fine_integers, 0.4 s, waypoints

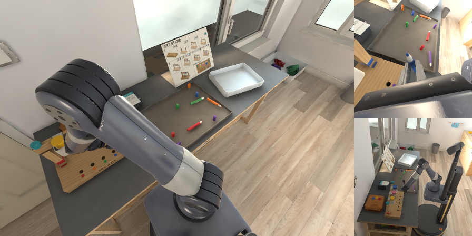R 420 111 176, 14 -75 -64, -74 -51 44, 16. Base. Camera 4 116 784, 51 -31 -80, -52 -86 0
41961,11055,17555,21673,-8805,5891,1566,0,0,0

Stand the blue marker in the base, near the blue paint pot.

42680,20990,14277,22054,-10653,11031,741,14,-11,0
